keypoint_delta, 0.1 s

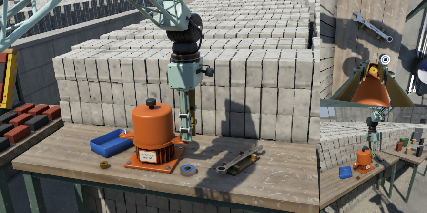R 60 486 1075, -1 100 -1, -36 -1 -93, 35. Camera 1402, -2 34 94, 100 7 0

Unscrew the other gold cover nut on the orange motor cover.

R493500493500500501501501501
